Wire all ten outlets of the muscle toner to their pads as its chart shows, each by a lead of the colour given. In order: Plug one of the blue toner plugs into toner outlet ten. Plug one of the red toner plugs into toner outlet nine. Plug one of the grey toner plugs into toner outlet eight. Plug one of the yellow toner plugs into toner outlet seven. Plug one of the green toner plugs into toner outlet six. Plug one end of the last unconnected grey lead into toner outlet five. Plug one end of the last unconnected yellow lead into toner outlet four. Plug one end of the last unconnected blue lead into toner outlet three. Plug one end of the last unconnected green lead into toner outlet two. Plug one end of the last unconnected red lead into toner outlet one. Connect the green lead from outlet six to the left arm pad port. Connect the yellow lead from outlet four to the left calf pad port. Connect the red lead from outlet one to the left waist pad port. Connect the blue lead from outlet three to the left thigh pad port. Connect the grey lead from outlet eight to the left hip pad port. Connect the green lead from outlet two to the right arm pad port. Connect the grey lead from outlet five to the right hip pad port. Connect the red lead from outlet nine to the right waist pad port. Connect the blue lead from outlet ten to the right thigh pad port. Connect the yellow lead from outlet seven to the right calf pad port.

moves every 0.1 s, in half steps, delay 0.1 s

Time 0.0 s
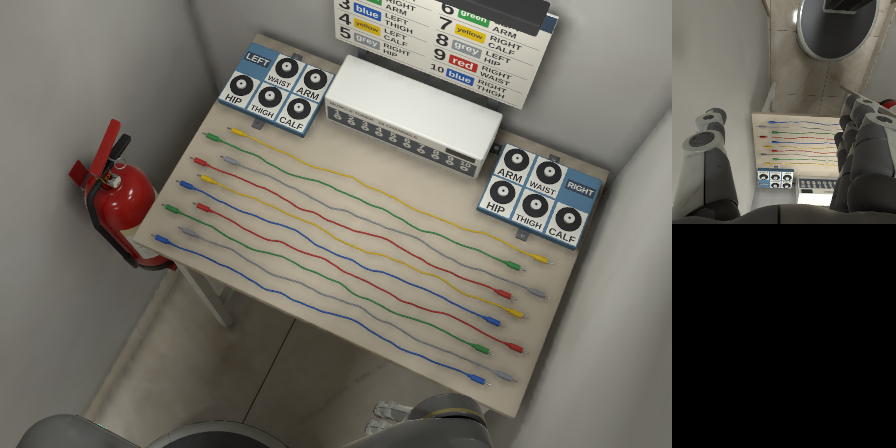C569 R532789266500600500410500543152t500408676i530590678m500590678r470590678e453671232

hold
Ri500503499r500503499
Ri500513494r500513494
Ri500520490r500520490
Ri500527483r500527483
Ri500521485r500521485
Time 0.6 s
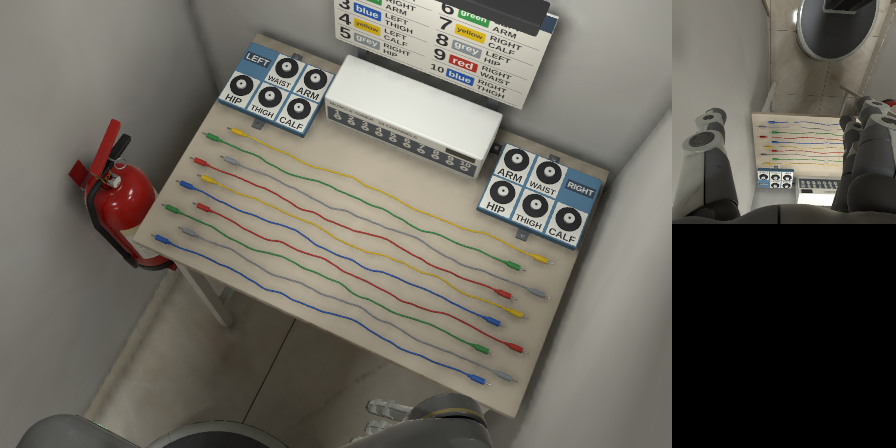C569 R532789266500600500410500543152t500407676i530610668m500590678r470610668e453671232

Ri500514489r500514489
Ri500507494r500507494
hold
hold
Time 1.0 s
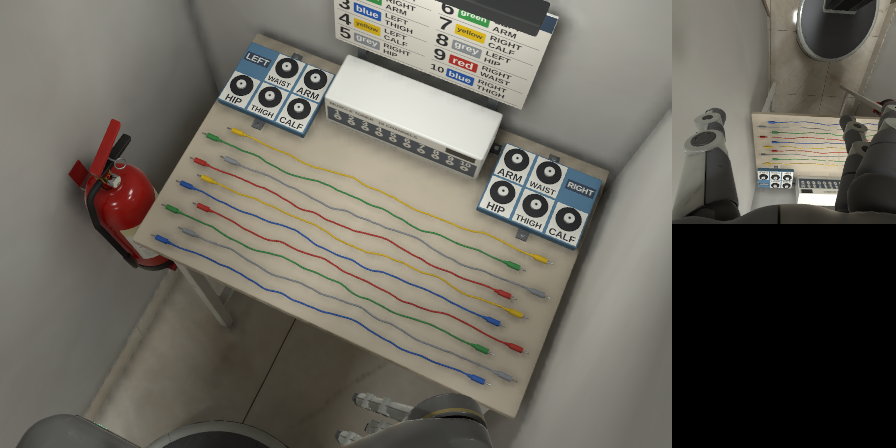C569 R532789266500600500410500543152t500407676i530624657m500590678r470624657e453671232

R500494500
R500480500e500482500
R500468500e501464499
R500466500e503462500
R500476500e501474499
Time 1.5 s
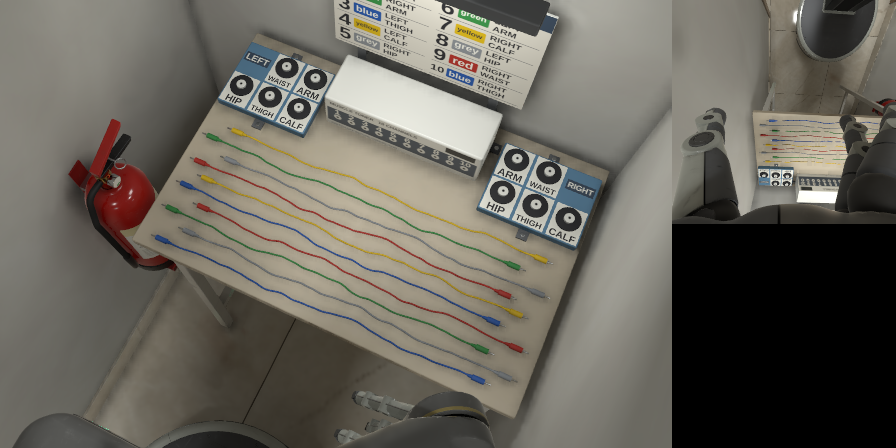C569 R532784266500600500410500543152t500407676i530625657m500590678r470625657e452667232

hold
hold
hold
hold
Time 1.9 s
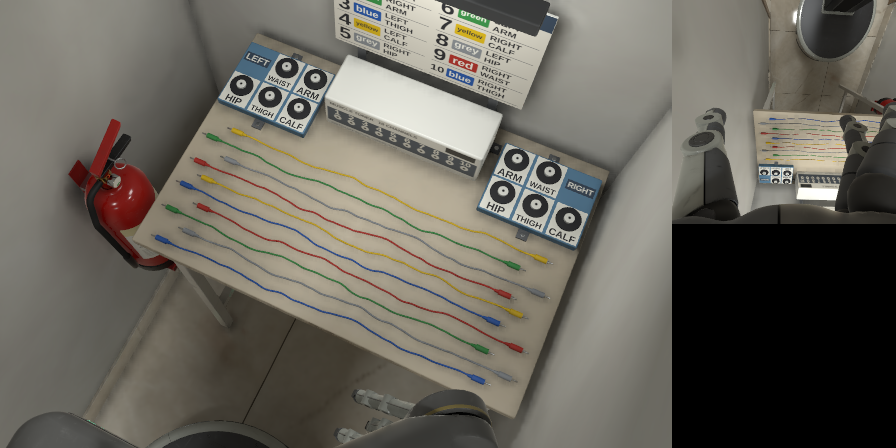C569 R532781266500600500410500543152t500407676i530625657m500590678r470625657e453664232

R493504510501506499500t500502500m500499500
R484512521503514500500t500510500m500490500
R476520538506524500500t500512500m500488500
R466528554507534499500t500511499m500489499
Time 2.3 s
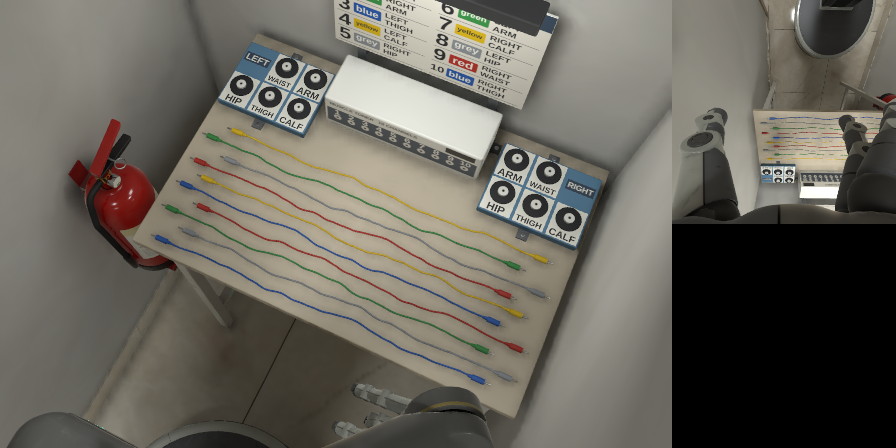C569 R531783268500600501412500548152t500411676i530625657m500587679r470625657e452663233

R457536568510544499500t500509499m500490499
R450540578513550499500t500507500m500489500
R449542579513550499500t500506500m500488500
R449542579514550500500t500506500m500488500
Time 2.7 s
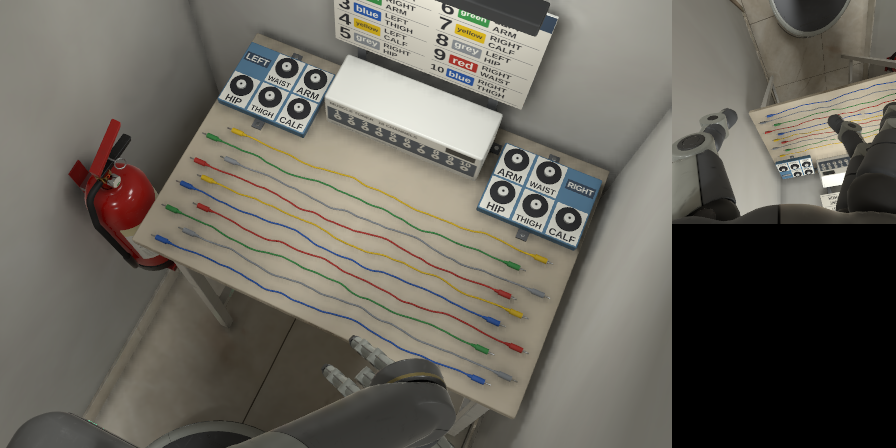C569 R520791285503600508436495576121t500425676i530625657m500569678r470625657e451662239

R449540582516552501500t500507500m500488500
R449540582516552501500t500508500m500488500
R449540582517550503500t500509499m500488500
R448538581517550506500t500509499m500488496
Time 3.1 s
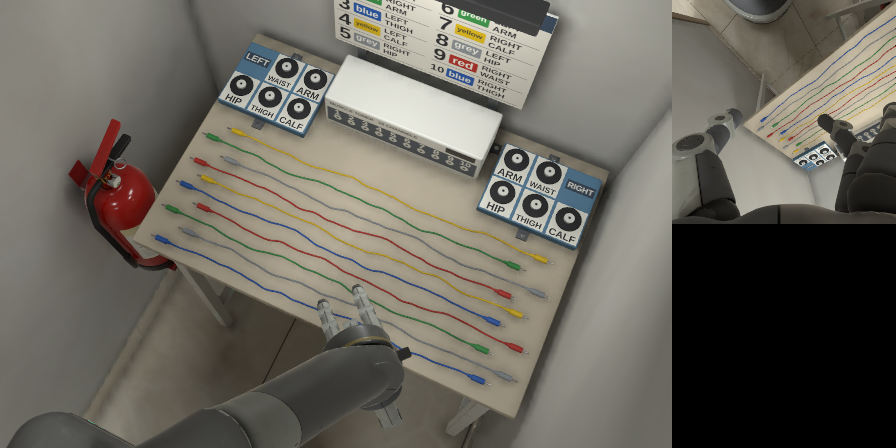C569 R510800300506599516466487593102t500431676i530625657m500556678r470625657e452663244

R448538581517550506500t500509500m500488491
R448538581518550507500t500509500m500487484
R449536579517548509500t500510500m500488486
R452534576517546509500t500510500m500489492
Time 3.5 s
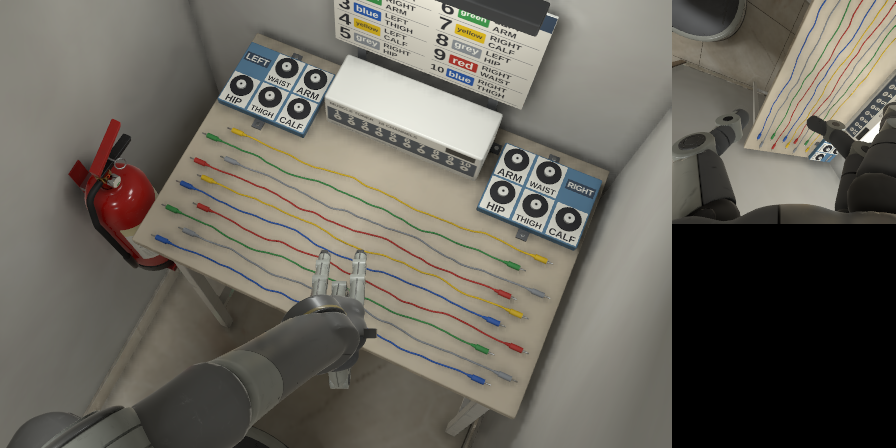C569 R498809321510596525510474596071t500443676i530625657m500536665r470625657e454665257

R453534575517544509500t500512493m500490497
R453532572517544509500t500512489m500488499
R452532571517544511500t500512485m500494500
R450532575518546513500t500512487m500495500
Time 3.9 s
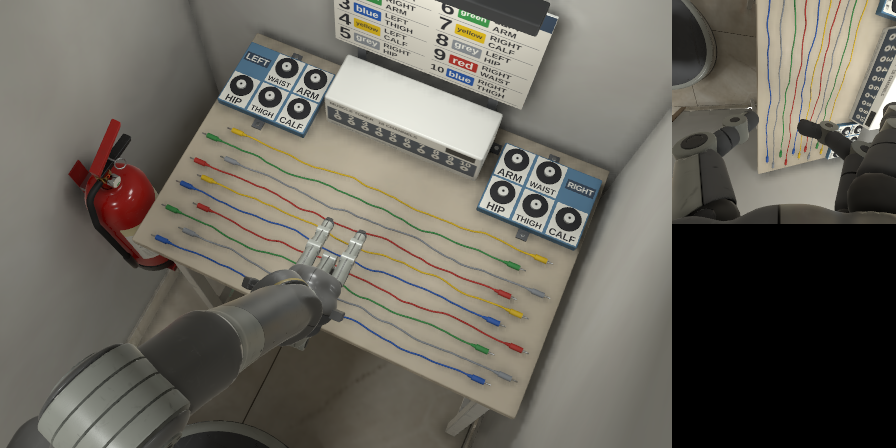C569 R487816337513594533545465582042t500458668i530625657m500523660r470625657e453668271

R455530573520546514500t500509492m500497500
R460526571520546514500t500507497m500497500
R470516561521548516500t500505500
R480506548521546516500t500505501e510516524
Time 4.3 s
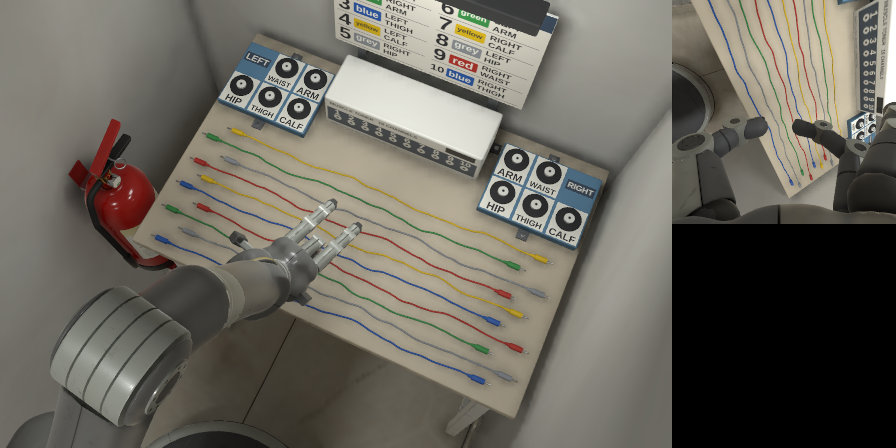C569 R478823353516590541575462555027t500469657i530625657m500520660r470625657e453673283

R493498538521546518500t500507501e517512509
R501492530523546520500t500506500
R507488524523544520500t500505500
R508486520523542523500t500501499m500498499
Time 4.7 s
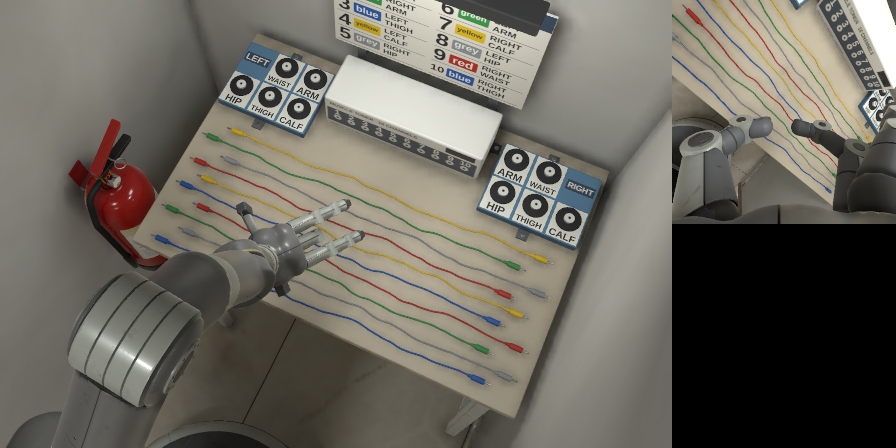C569 R476822360519586547592467523021t500475658i530625657m500519660r470625657e456674284

R510484521523542523500t500503498i500495504m500493497r500495504
R508484523523542523500t500501499i500500501m500498499r500500501
R506486520523540523500t500503499i500497503m500496498r500497503
R506486517520534520500t500501501i500502498m500504502r500502498
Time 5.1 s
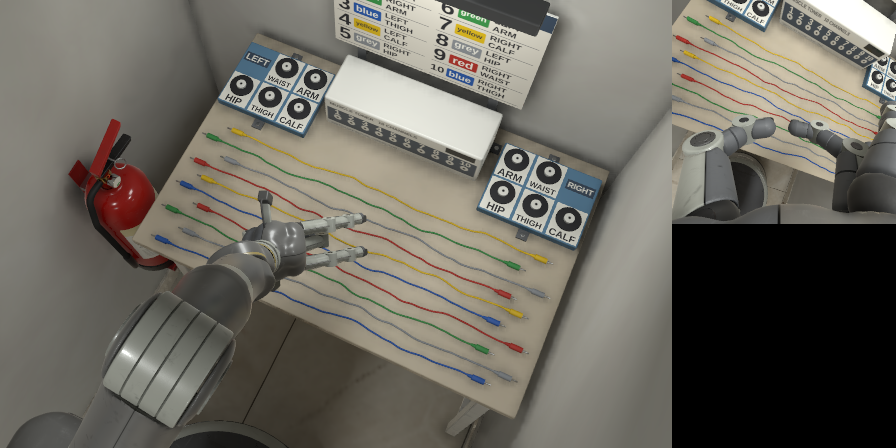C569 R478819365522581554598483486014t500478657i530622659m500515658r470622659e463676280

R506488511516526516500
R504492510511518511500i500502498r500502498
R501496504507510507500
hold
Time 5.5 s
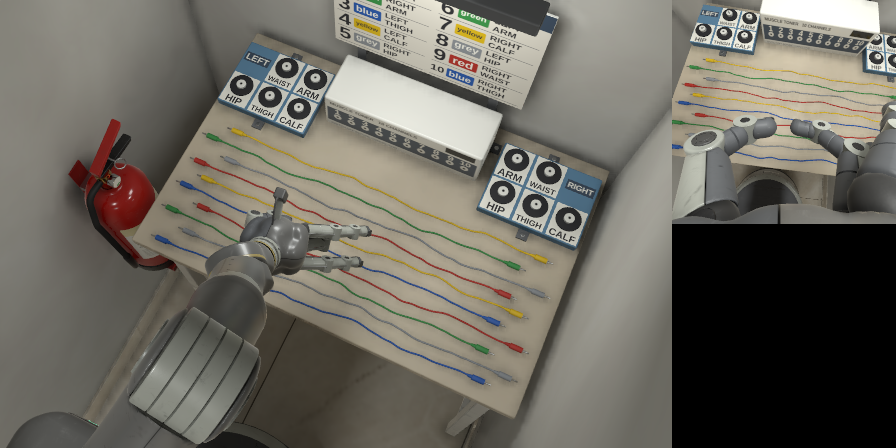C569 R480816368524577559593499464017t500479658i530624657m500518660r470624657e468678277

R500500500
hold
hold
B500500496
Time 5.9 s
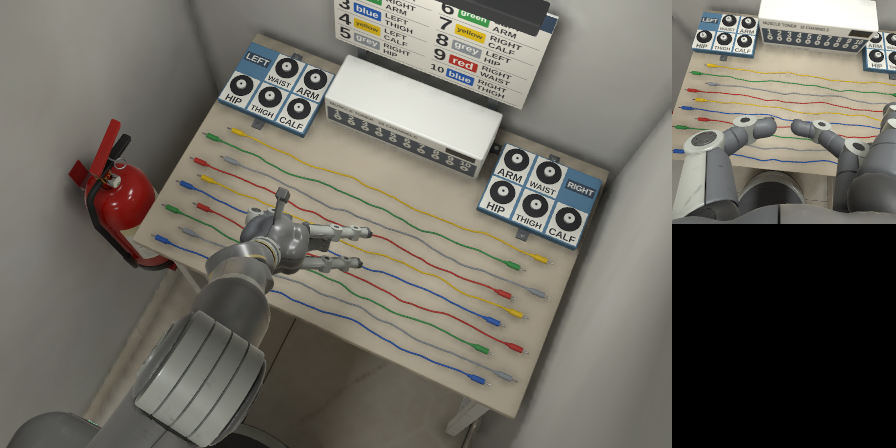C569 R480816369524577560593500463017t500479658i530624657m500519660r470624657e469679276

B500500483
B500500465
R504500499 B499500450
B499500441
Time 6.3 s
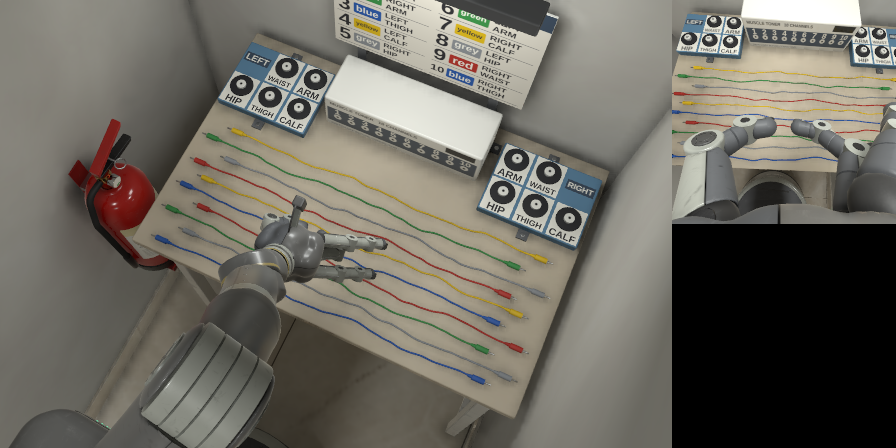C569 R490816363528577558590500456017t500479658i530624657m500519660r470624657e472679273

R503500497 B500500437
B500500439
B499500446
B499500459
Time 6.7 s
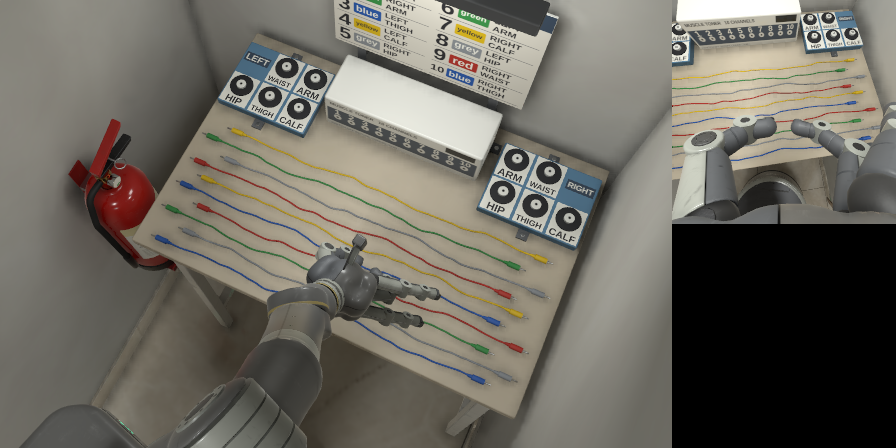C569 R516816344539577551579500439017t500479658i530624657m500519660r470624657e480679257

R497498501 B500500475
B502500493
R498500504 B511500506
B524500516
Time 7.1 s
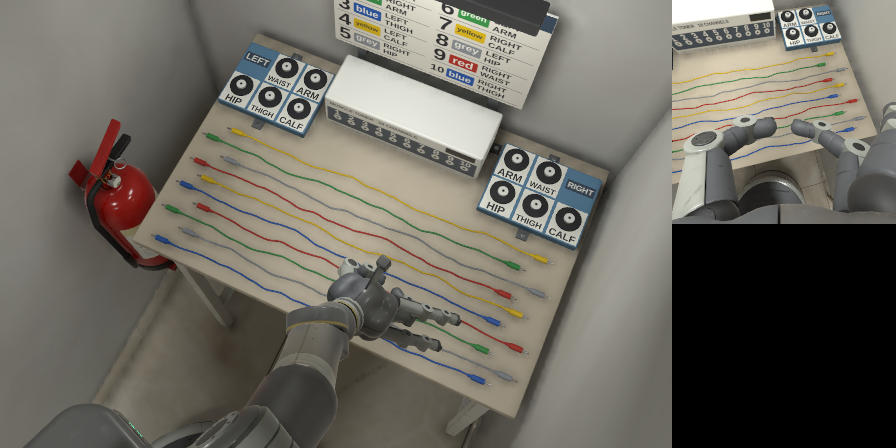C569 R520815341541576550577500436017t500479658i530624657m500519660r470624657e482679256

R502504505 B538501524
B548501531
R500502504 B555502534
B558502537
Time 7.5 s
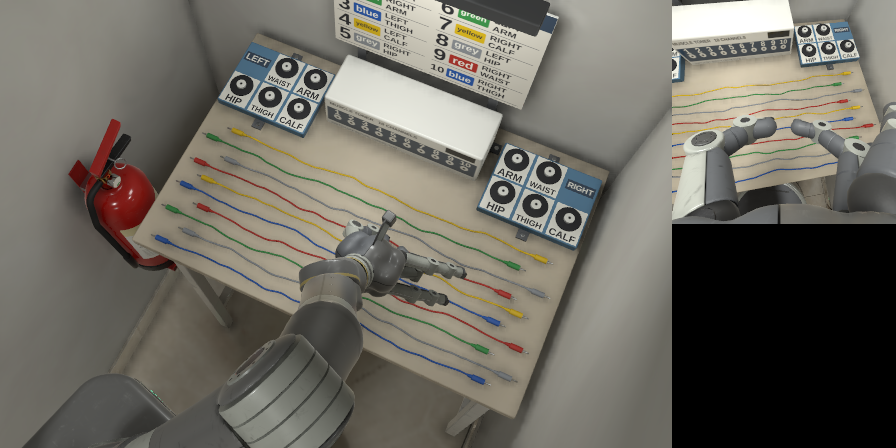C569 R524816366537577553582500443017t500479658i530624657m500519660r470624657e493679277

B558502536
B554502533
B546501528
B535501521
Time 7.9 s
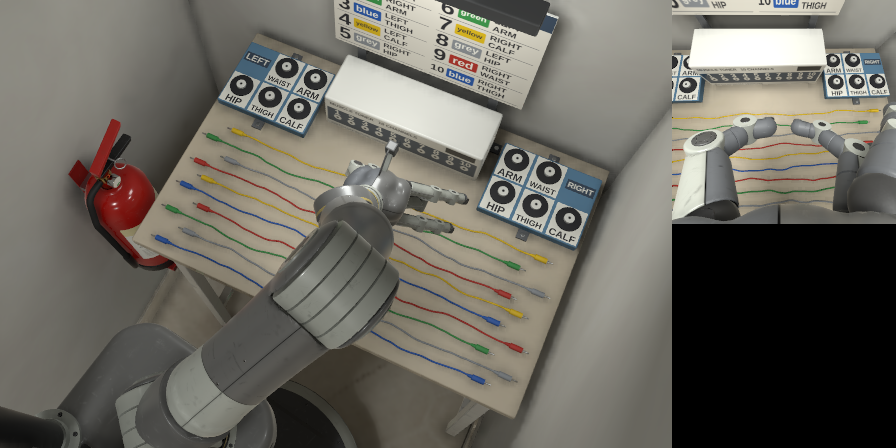C569 R525816392531577556587500451017t500479658i530624657m500519660r470624657e501679298

B522501514
hold
R501498496
hold
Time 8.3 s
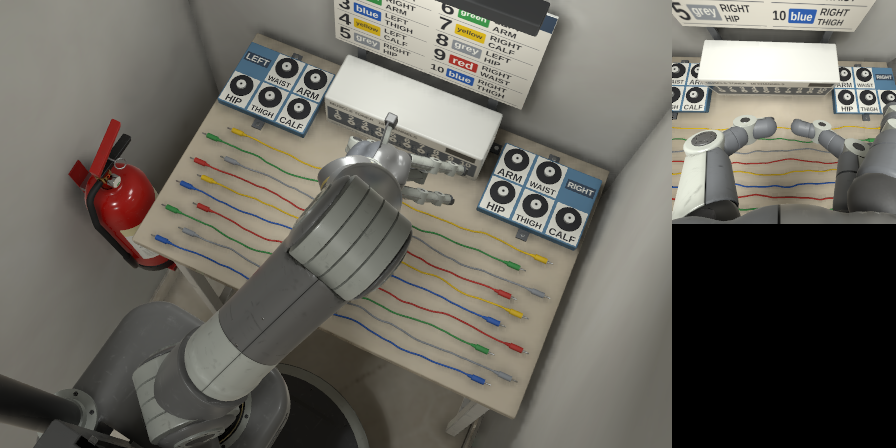C569 R524816401530577557589500454017t500479658i530624657m500519660r470624657e505679310

hold
hold
hold
hold
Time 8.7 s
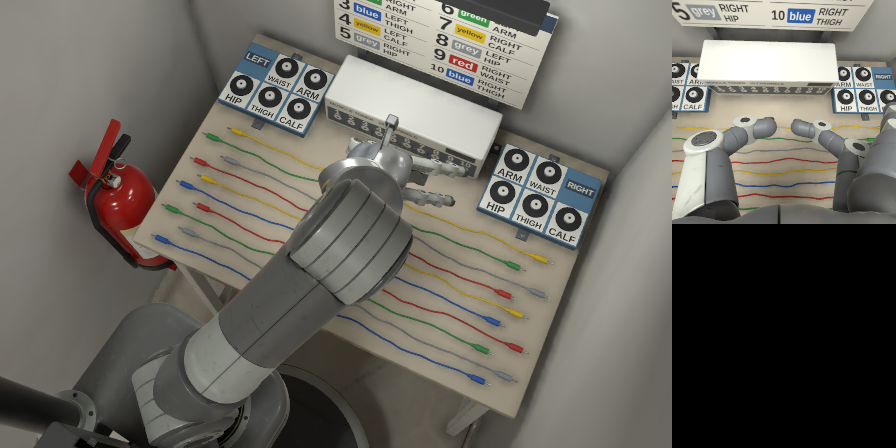C569 R525816401530577557589500454017t500479658i530624657m500519660r470624657e505679310

hold
hold
R489506501497494500500t500501500m500499500
R473512501496488499500
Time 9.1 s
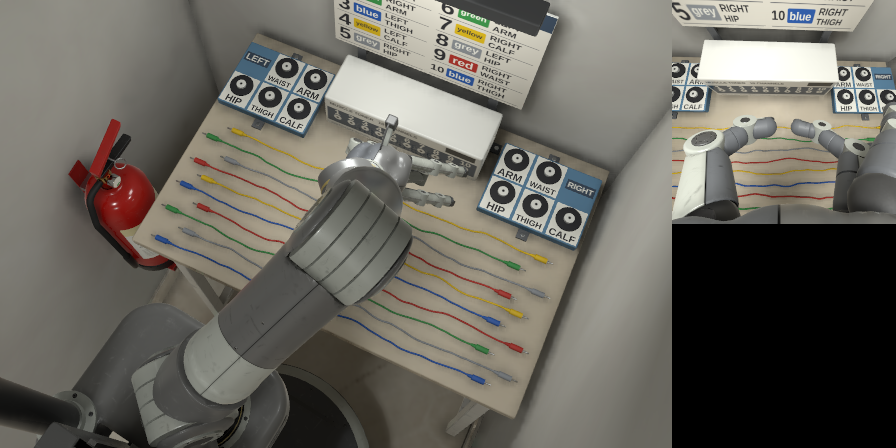C569 R524816401529577557589500454017t500479658i530624657m500519660r470624657e505679310

R455522505493480499500
R438530506490470500500
R421538508487462500500
R411542507487458500500
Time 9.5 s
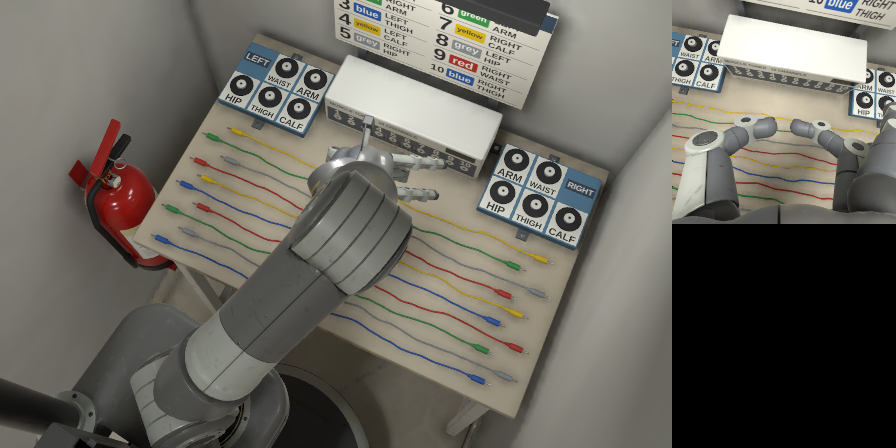C569 R513822402519580556596497472015t500479658i530624657m500518660r470624657e505680313

R406542508490454500500
R403542508492452501500
R404542507495452503500
R404542507497452503500
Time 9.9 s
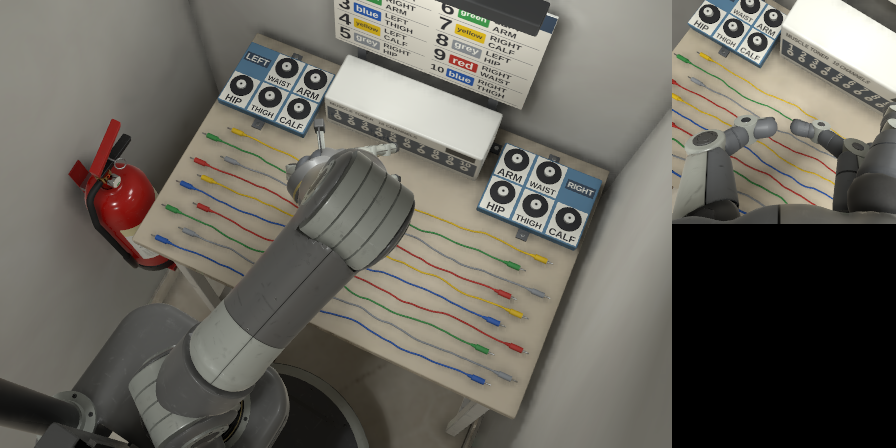C569 R491832404500584554600496507015t500479658i530624657m500518660r470624657e506685321

R403542508500452503500
R403540508502452504500
R402538506505452504500
R404538507507452504500
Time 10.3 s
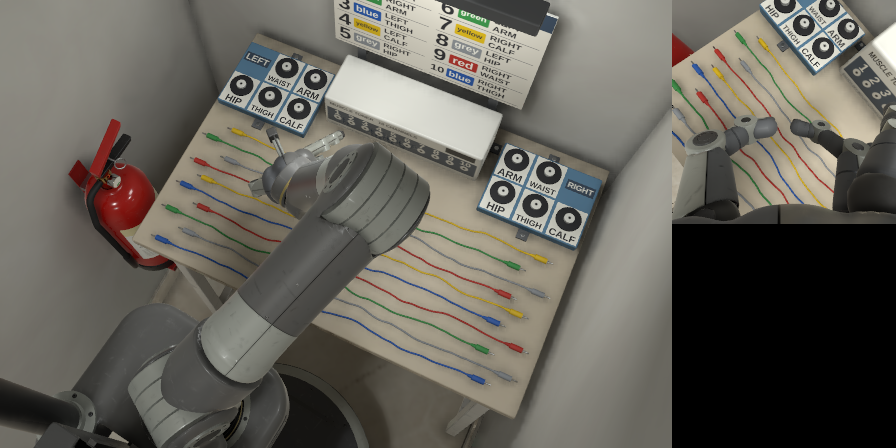C569 R469841405479584550590497543015t500479658i530624657m500518660r470624657e512696329

R401538507509452505500
R401536507513454506500
R401536507515454507500
R402534506518454507500
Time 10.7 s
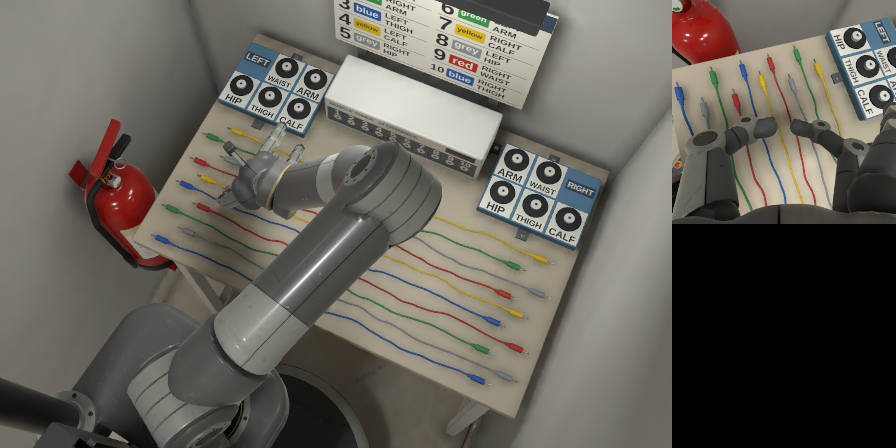C569 R446849407459579545569494572015t500479658i530624657m500518660r470624657e517711337

R412530506518460507500
R427524505518468507500
R448518504513476506500
R467512502509486505500
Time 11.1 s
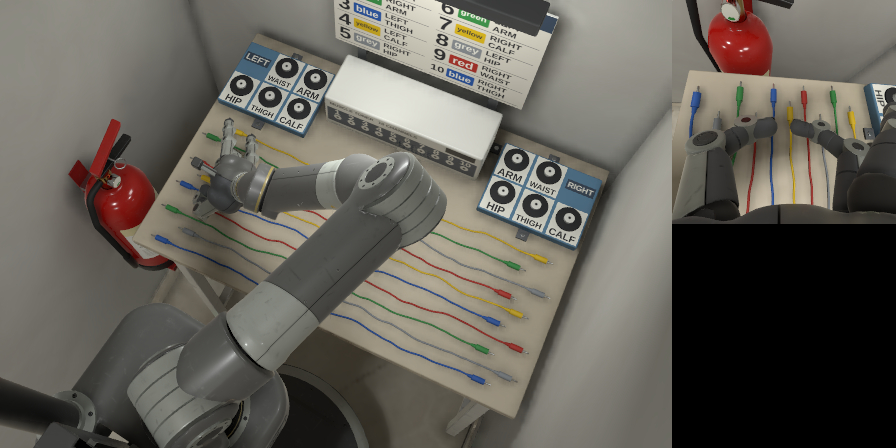C569 R426856408443571540544485589015t500479658i530624657m500518660r470624657e521733343

R486504501503494503500
R497500500
hold
hold
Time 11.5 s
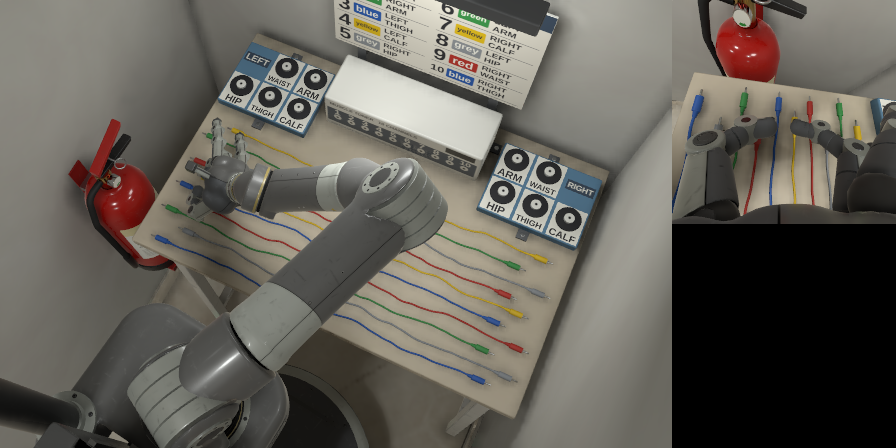C569 R424856408441570539541485590015t500479658i530624657m500518660r470624657e522735344

hold
R489510504
R476522511502500501500
R465534518
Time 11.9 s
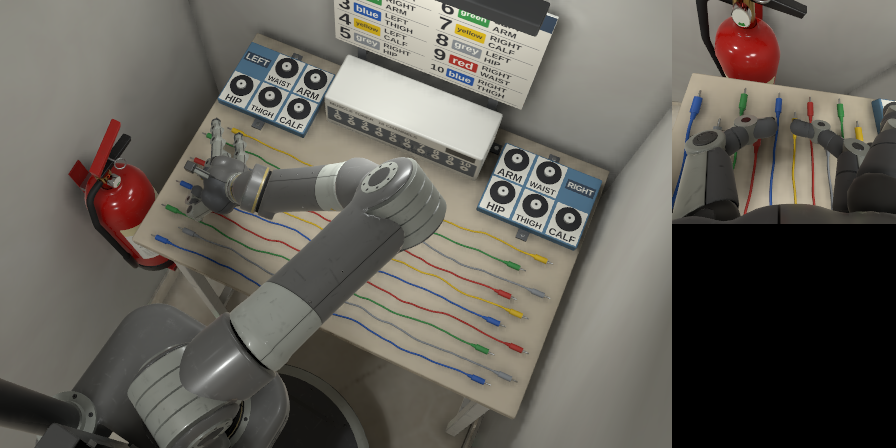C569 R423858409441570540542485590015t500479658i530624657m500518660r470624657e521736344

R461538520
R470536514501500498500
R482530506
R494520501
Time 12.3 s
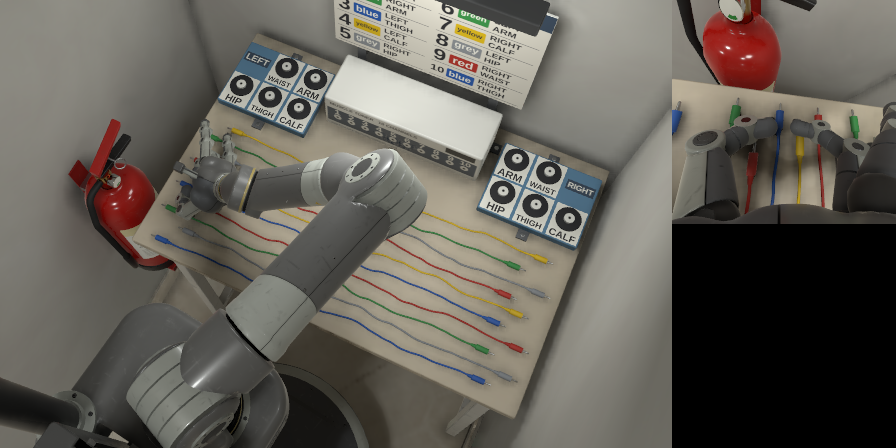C569 R415866412440570540541484590015t500479658i530624657m500518660r470624657e515746352

R500514500t500504500m500496500
R500508500t500505500m500495500
R500504500m500495500
Rt500504500m500495500
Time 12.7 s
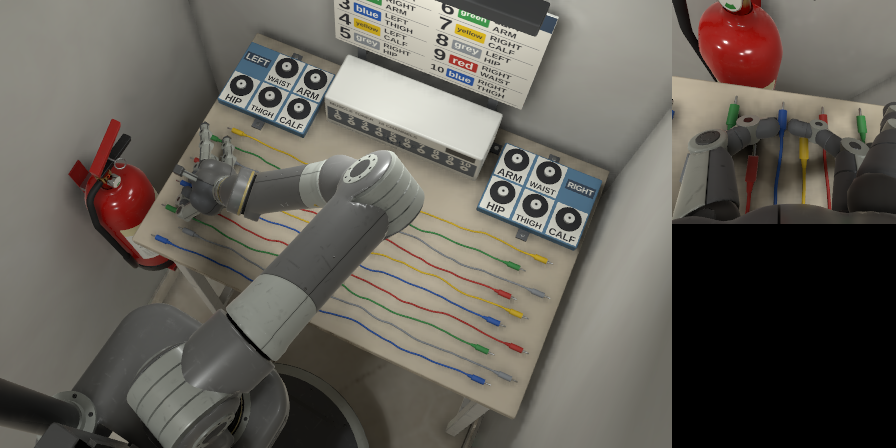C569 R415868412441570540541484590008t500483658i530624657m500514660r470625657e515747353

Rm500495500
Rt500499500m500499499
Rt500504498i500497503m500492496r500497503
Rt500508495i500494505m500485491r500494505
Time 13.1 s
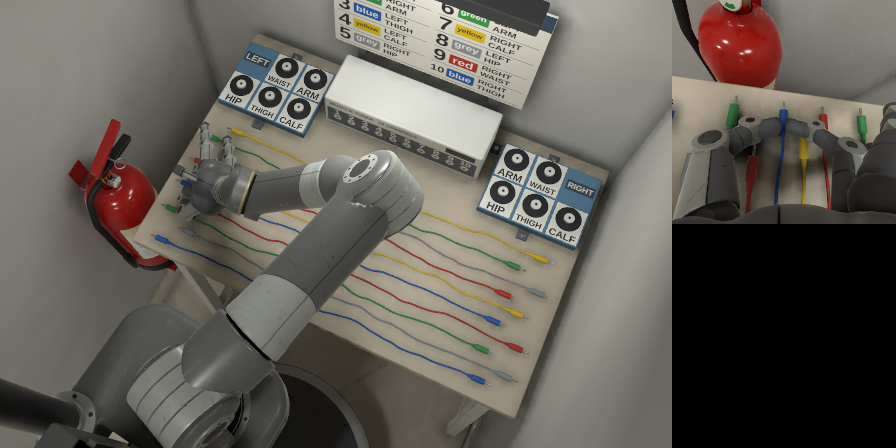C569 R415868412441570540541484590005t500484658i530624657m500512661r470624657e515747353

Rt500512494i500493506m500480488r500493506
Rt500512493i500492506r500492506
Ri500492506r500492506
Ri500492506r500492506
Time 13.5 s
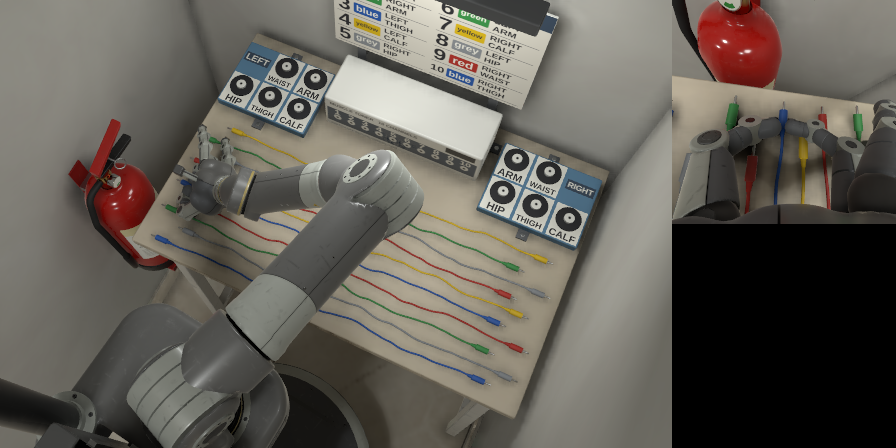C569 R415868413441570540541483589004t500484658i530616664m500511661r470619661e515747353

Ri500492505r500492506
R498500499t500515491i500492505m500477484
R498494499i500492505m500475483r500492506
R500482497497502500500t500516490i500492505r500492505
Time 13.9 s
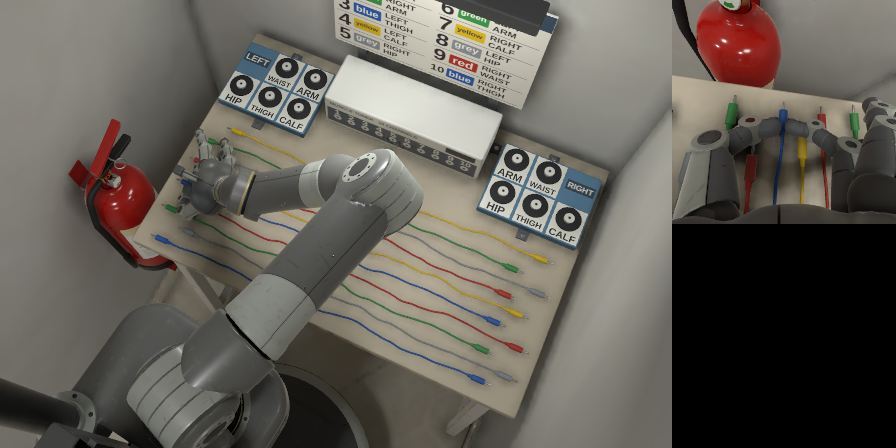C569 R416868413441570541541483589004t500484658i530606670m500512661r470616664e515747353

R506460499496506499500i500492504r500492505
R512442502494510495500t500514491m500478485r500492505
R518428500491516492500t500513492i500496502m500479487r500492505
R526420500490520490500t500515491i500496501m500477484r500492505
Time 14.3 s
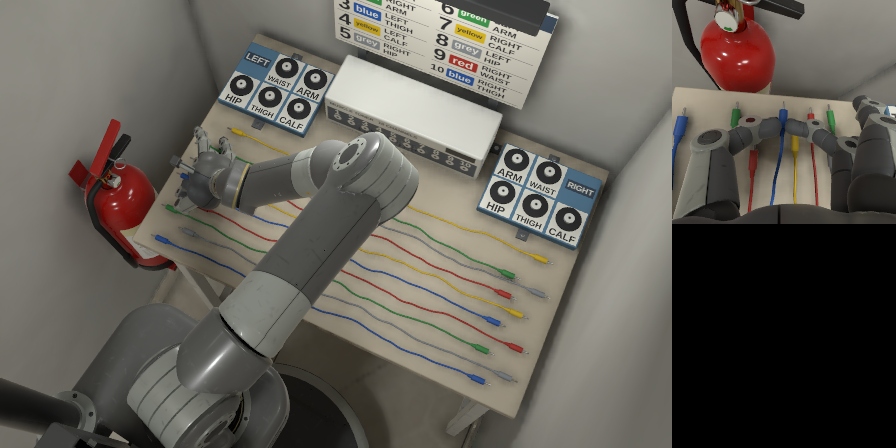C569 R418856412447574542548485586004t500484658i530597675m500511661r470604672e510728353

R535414498490524487500t500516490i500497501m500475483r500492504e450368479
R544412497489528486500e448368465
R554420497489530486500r500496502e435372460
R564432498491530485500m500474482r500497501e423380458
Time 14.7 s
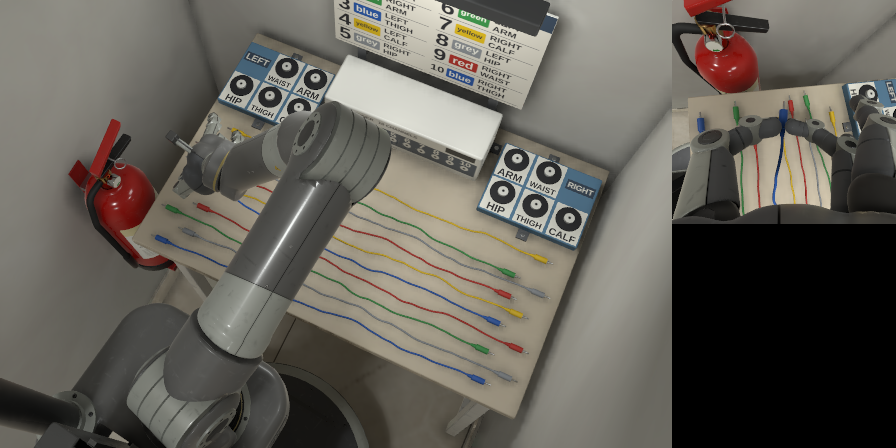C569 R428838412464582545564487576004t500485659i530594676m500512661r470597675e498700347

R575450497493532484500e424402461
R586466496493536484500e428422467
R594484492494538485500e440446479
R602494493498538483500
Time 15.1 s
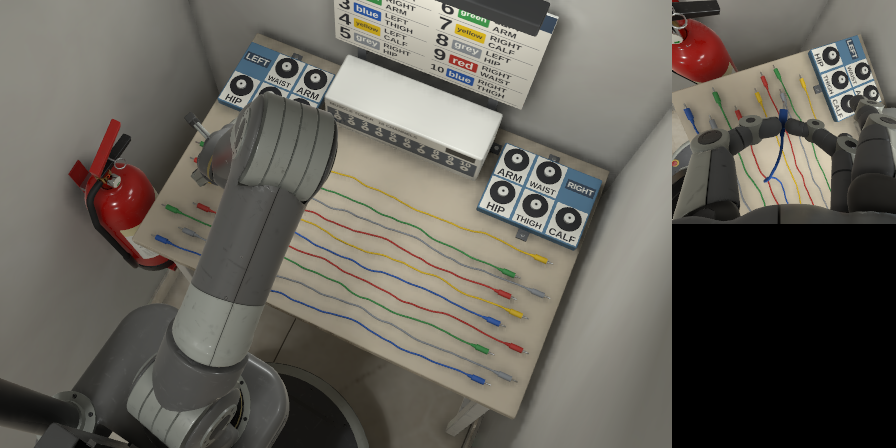C569 R447830411485587548580482557004t500484659i530594676m500511661r470594676e484683339

R604500492500536484500
R606500491500534484500
R604502490503532484500
R603502491504532485500
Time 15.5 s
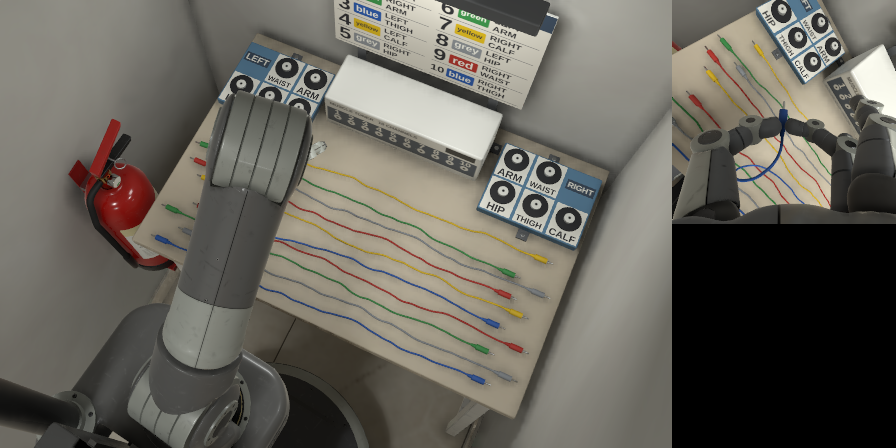C569 R467830409505587549589474537004t500484659i530594676m500511661r470594676e481680337

R604508490506530487500
R603514488507528488500
R603522488507528488500
R598526490507526488500
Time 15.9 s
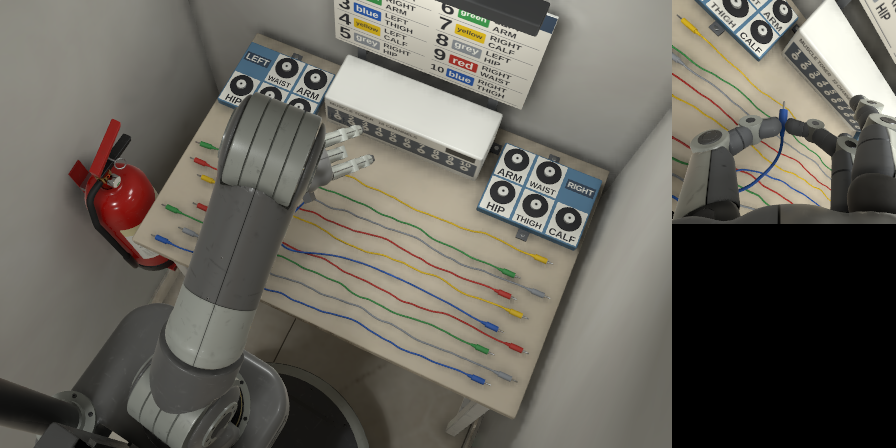C569 R490832407523583550592465515004t500484659i530594676m500511661r470594676e484681337

R598530490510524488500e552542512
R598534490512522489500
R601534487510522490500
R598532487510522490500t500515491m500477484
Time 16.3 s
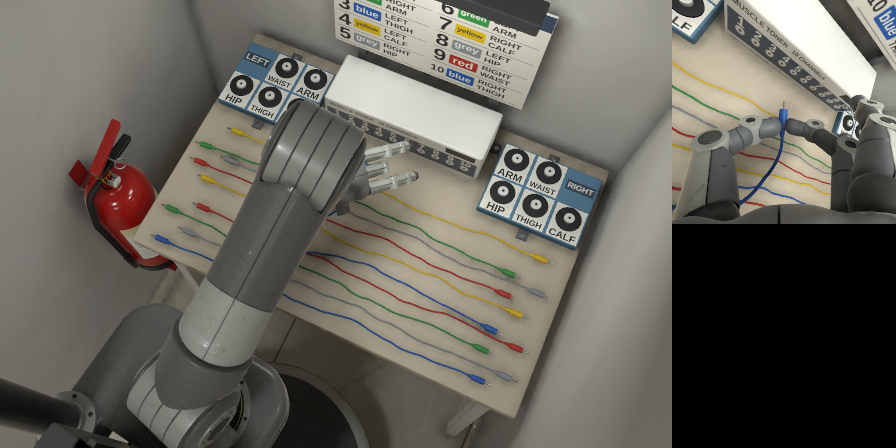C569 R513838405539577550590457496004t500484659i530594676m500511661r470594676e495690340

R598530487513522490500t500516489m500475482
R600528489513520490500
R600528489513518490500
R597528489513518490500
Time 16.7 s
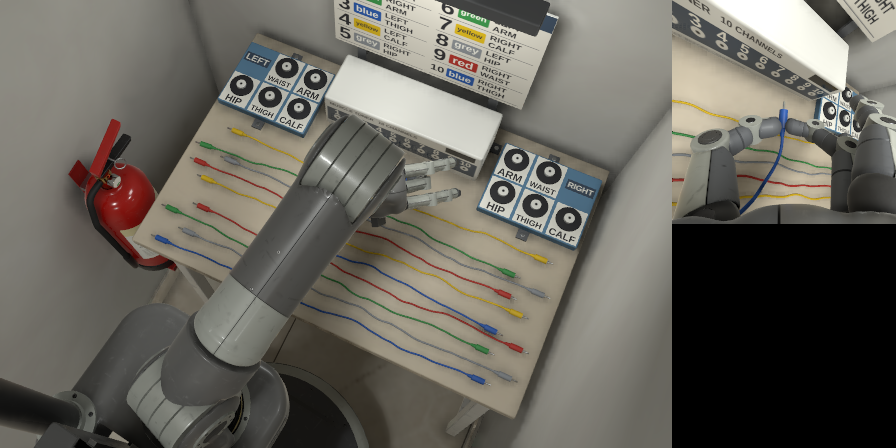C569 R535845402552570550585453478004t500484659i530594676m500511661r470594676e506700341

R586530493512516492500
R572532497511512493500
R555536506508508494500
R537538512505506497500
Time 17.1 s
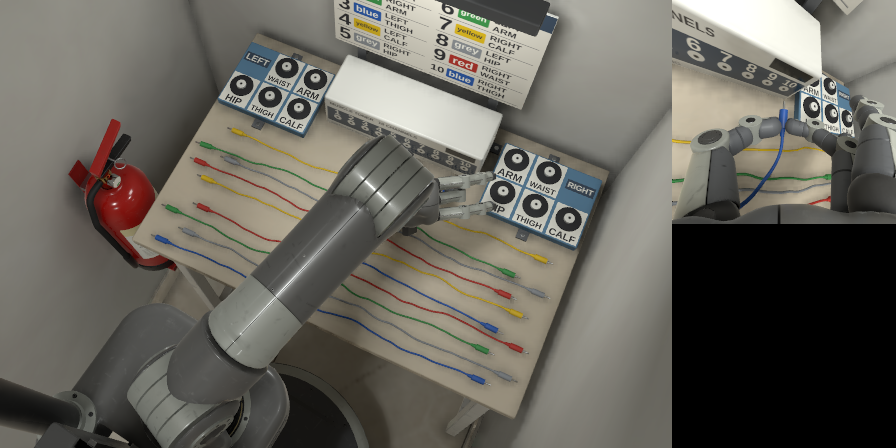C569 R554851401561562549579451465004t500484659i530594676m500511661r470594676e515712340

R521532515
R510524516
R505516512t500515490m500476483
R504508508t500512493i500498501m500481488r500498501e506512499
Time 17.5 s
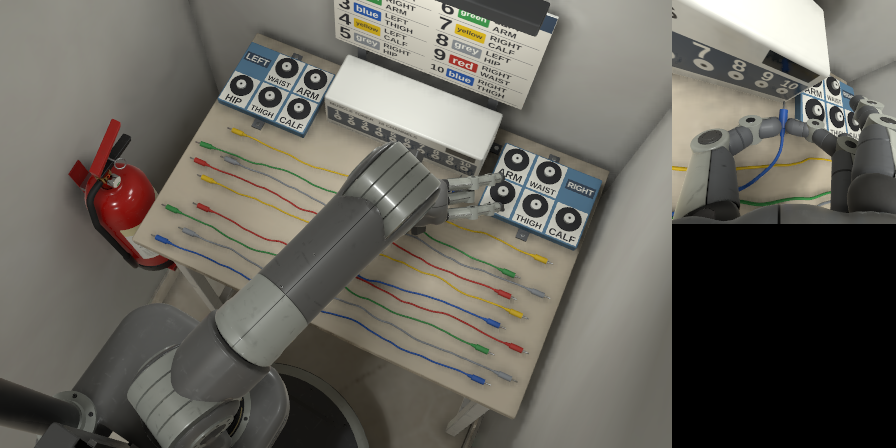C569 R558858405562561549578450462004t500484659i530594676m500511661r470594676e518721342

Rt500508495i500497502m500486492r500496502
R500500500i500498501m500487492r500498501
Ri500501500r500501500
R499500502
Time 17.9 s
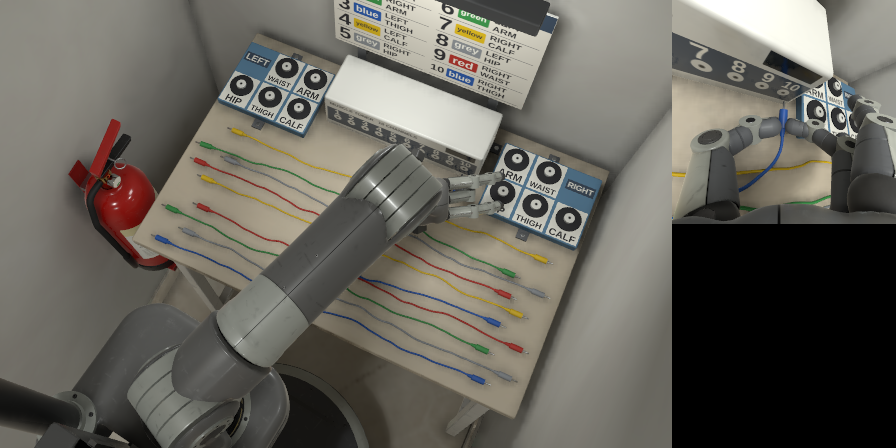C569 R558859405562561549578450462004t500484659i530592678m500511661r470592677e518722342

hold
hold
R502500504497500500500
R504500508496500502500
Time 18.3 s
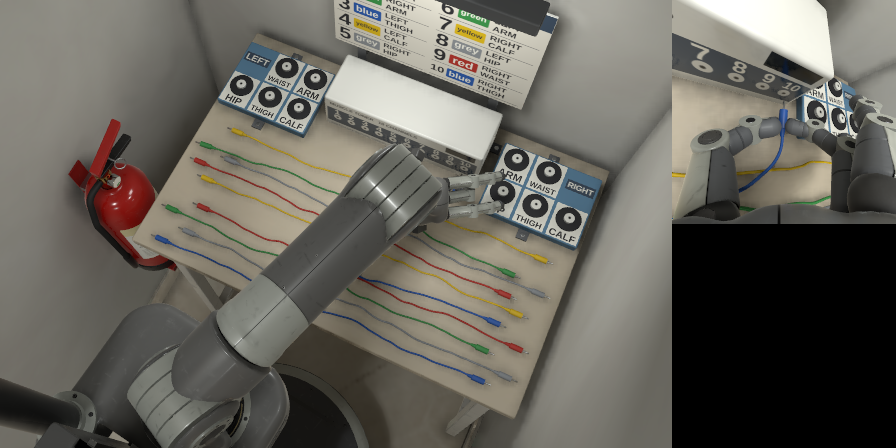C569 R559859406562561548578450463004t500484659i530594677m500511661r470594677e518722342

R504500511496500502500
R505498512494500501500
R504498511
R504500508
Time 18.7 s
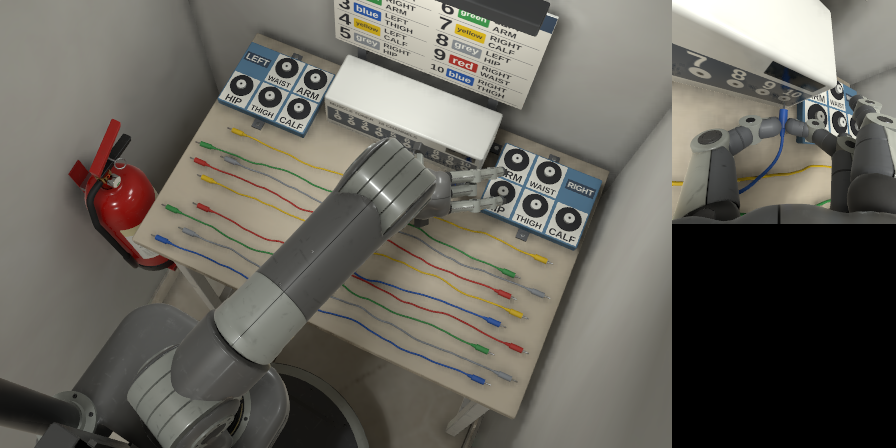C569 R559859408562563547579450464004t500484659i530594677m500511661r470594677e516721344

R505500507
R503498505
Rt500509495i500501499m500485492r500501499
Rm500485491
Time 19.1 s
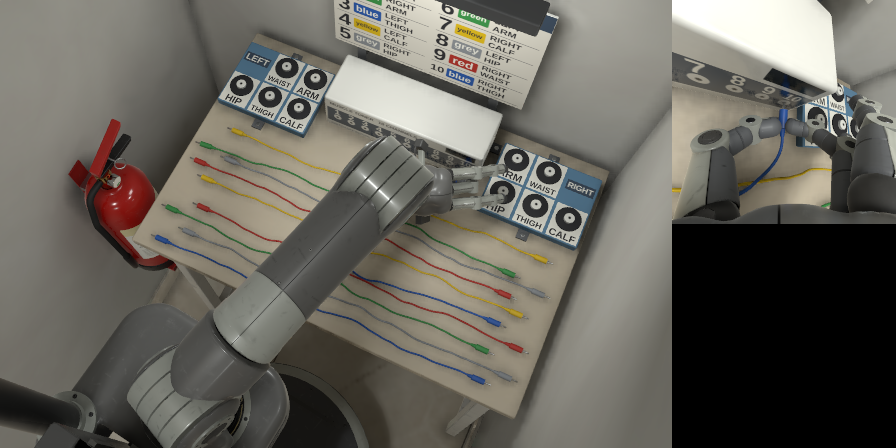C569 R560859409562564546579450464004t500484659i530594677m500511661r470594677e516721345

R502500501t500510494m500483490
Rt500512493m500481488
Rt500514491m500478485
R502500504t500516490m500476483
R503500505m500475482
